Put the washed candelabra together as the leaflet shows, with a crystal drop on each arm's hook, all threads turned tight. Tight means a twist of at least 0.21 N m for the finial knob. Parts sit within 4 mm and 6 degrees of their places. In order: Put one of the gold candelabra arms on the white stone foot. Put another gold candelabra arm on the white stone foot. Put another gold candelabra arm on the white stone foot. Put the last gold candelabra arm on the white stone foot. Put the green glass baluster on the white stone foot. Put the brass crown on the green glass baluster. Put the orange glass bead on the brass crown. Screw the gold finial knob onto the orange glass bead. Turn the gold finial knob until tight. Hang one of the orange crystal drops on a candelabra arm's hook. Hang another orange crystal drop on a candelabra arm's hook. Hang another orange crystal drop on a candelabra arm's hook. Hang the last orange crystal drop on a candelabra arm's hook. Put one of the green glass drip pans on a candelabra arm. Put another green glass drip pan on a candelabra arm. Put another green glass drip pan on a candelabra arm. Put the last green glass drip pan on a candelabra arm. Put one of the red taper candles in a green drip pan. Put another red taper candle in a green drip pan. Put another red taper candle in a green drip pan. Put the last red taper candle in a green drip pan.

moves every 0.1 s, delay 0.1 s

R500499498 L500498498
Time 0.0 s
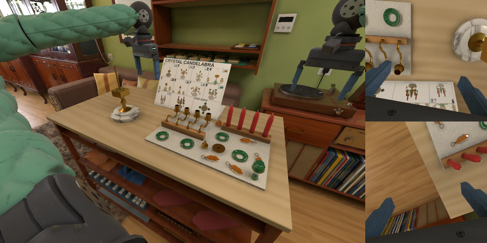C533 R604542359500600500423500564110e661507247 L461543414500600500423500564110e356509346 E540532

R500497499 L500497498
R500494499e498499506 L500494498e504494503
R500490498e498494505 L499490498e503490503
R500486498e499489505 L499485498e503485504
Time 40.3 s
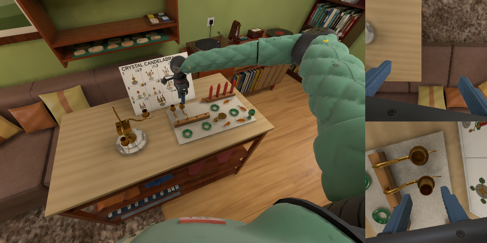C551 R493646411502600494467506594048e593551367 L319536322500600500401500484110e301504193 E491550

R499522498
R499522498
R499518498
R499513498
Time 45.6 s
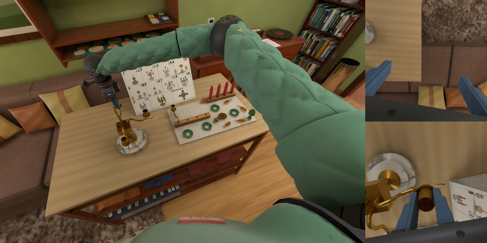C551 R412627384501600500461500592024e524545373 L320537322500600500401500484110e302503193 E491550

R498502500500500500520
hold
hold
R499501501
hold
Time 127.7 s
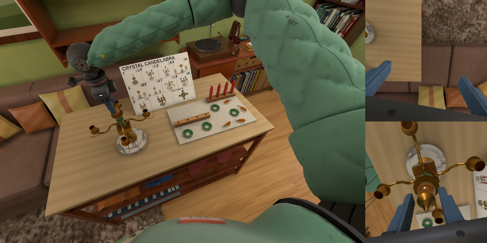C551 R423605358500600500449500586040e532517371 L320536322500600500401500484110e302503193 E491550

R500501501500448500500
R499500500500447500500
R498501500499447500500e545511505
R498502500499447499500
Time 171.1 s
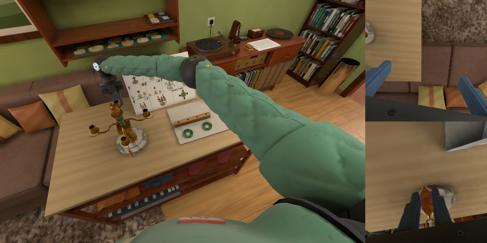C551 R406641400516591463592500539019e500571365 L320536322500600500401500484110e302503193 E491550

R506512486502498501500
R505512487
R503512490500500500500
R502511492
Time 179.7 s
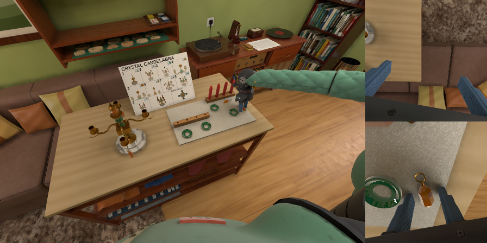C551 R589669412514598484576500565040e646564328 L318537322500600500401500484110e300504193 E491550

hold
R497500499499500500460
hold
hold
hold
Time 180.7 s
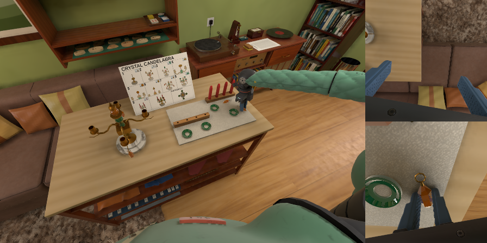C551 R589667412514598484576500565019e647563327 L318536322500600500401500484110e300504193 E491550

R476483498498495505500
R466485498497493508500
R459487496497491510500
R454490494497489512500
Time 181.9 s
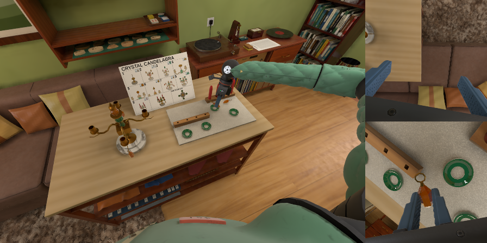C551 R541651403475594476533531589019e639567336 L319536322500600500401500484110e300504193 E491550

R450491483502488516500
R450492482502488516500e504513493
R450491482503488516500
R453492482504489515500
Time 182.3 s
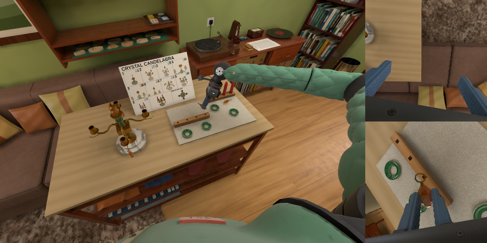C551 R520647396459587473509533594019e635571339 L319536322500600500401500484110e300504193 E491550

R452493481504489516500
R452493482504490516500
R452494481505490516500e504519491
R452493481506491516500e504520490
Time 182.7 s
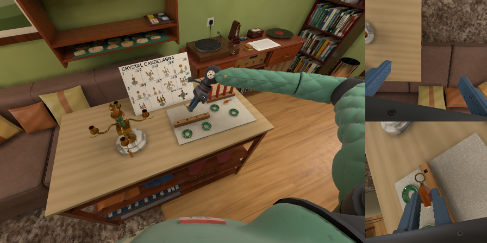C551 R499643389443577470485526595019e628580342 L319537322500600500401500484110e300504193 E491550

R451493481506491517500e503522490
R454495483506492516500
R456497483506492515500
R459499485505494513500
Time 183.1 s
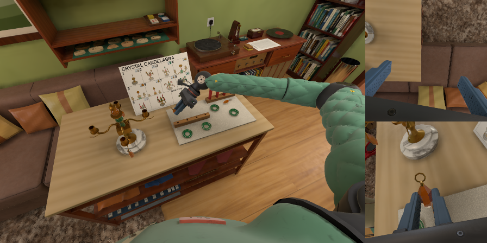C551 R479640381430565468468511594019e621588345 L319537322500600500401500484110e300504193 E491550

R462500486505495511500
R469503488503497507500
R477504491502498504500
R487504495
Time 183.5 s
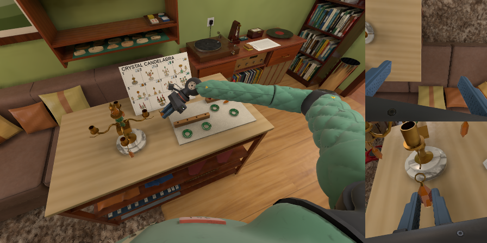C551 R465640376424557467461501592019e614595347 L319536322500600500401500484110e300504193 E491550

hold
R499501499
hold
hold
hold
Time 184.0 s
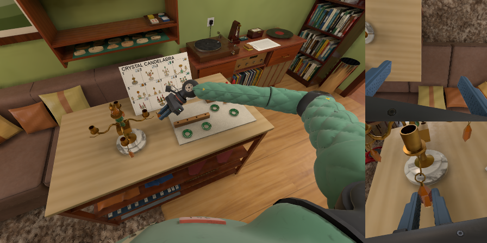C551 R464641375424556467460500592019e613596347 L319536322500600500401500484110e300504193 E491550

hold
R499502499
hold
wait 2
R495504497501500498500
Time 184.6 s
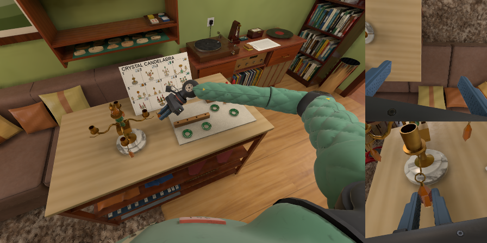C551 R464641375424556467460500592019e613596347 L319536322500600500401500484110e300504193 E491550

R492507495502501496500
R490509495502501496500
R490509495
R490510494
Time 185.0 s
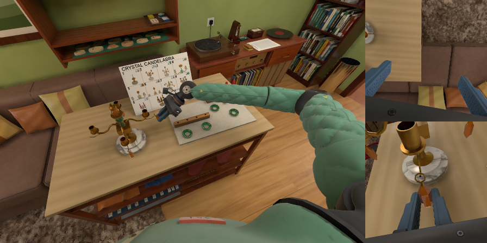C551 R461643374426560469461499592019e612595349 L319536322500600500401500484110e300504193 E491550

R490509495e517505487
R491509496
R493509497
R495507497
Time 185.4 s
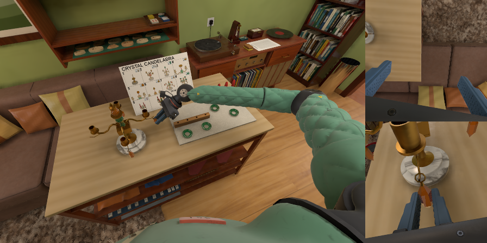C551 R458647373426560469461499592019e609596350 L319536322500600500401500484110e301504193 E491550

hold
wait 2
R499502499500500499517
hold
hold
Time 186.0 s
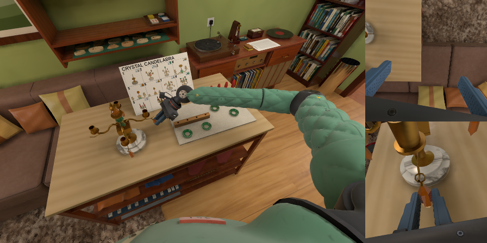C551 R457648372426560469461500592023e608597350 L319536322500600500401500484110e301504193 E491550

hold
hold
hold
hold
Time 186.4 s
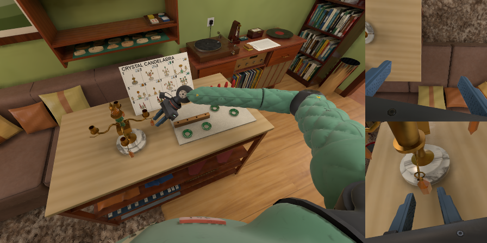C551 R457648372426560469461500592036e608597350 L319536322500600500401500484110e300504193 E491550

R507494502
R516487506
R524483510
R529484511500501499540
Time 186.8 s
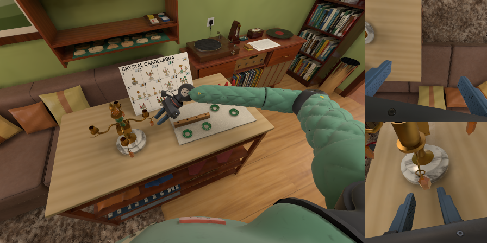C551 R461645374426560469461499592036e611595349 L319537322500600500401500484110e301504193 E491550

R536486516501502499500
R542492518501503498500e550487468
R546498521500503497500e549487467
R548501522500503497500
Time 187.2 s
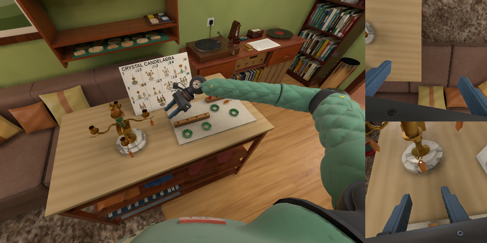C551 R476639380426561472464499593059e622590344 L319536322500600500401500484110e300504193 E491550

R550505523500504497500
R549506521500504497500
R550508522500504497500
R549509523500504497500e535493467
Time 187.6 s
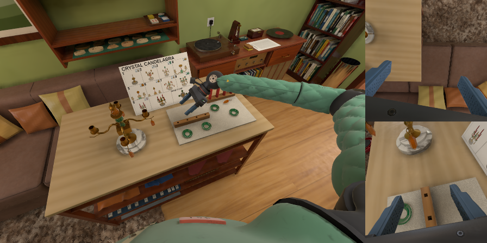C551 R497640390427564476469500595076e634585335 L319536322500600500401500484110e300504193 E491550

R550510523500504497500e532492469
R549510523501504497500
R548511521501504497500
R549513522500505497500
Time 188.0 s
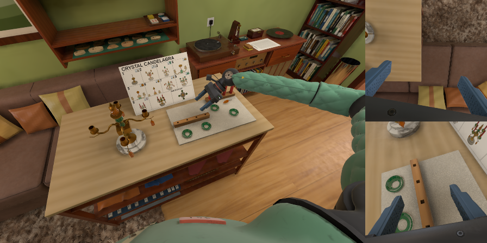C551 R518643400428566481475500597076e643582327 L319536322500600500401500484110e300504193 E491550

R548512523500505497500
R548512523500504497500
R548513522501504497500e513498484
R548514522501504497500
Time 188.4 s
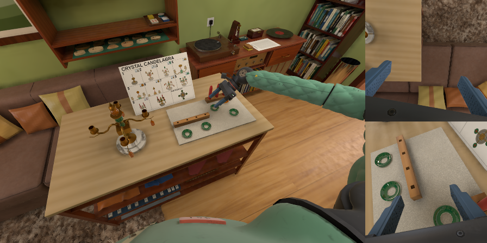C551 R543649411429569487482501598076e650579320 L318536322500600500401500484110e300504193 E491550

R548514523501504498500
R547515522500504498500
R542515520500504498500
R535513517500503498500
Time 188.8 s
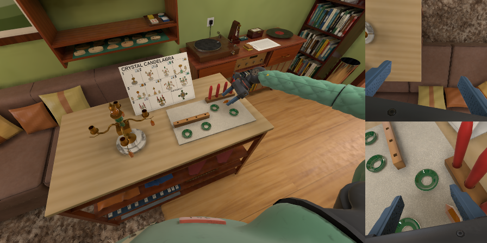C551 R561654420430571491487500599076e652579317 L318537322500600500401500484110e300504193 E491550

R523513513500502498500
R513511508
R504507504
R500503501
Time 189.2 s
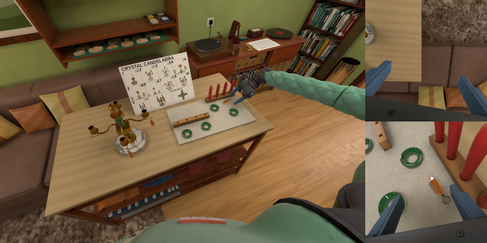C551 R572659426431572493491500600076e651580317 L318536322500600500401500484110e299504193 E491550

hold
hold
R494506499
R488512499501500500500
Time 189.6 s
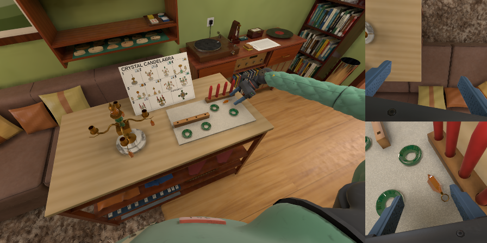C551 R573660426431572493491500600076e651580317 L318537322500600500401500484110e299504193 E491550

R483517498
R484516499e490515507
R486514498
R489509499
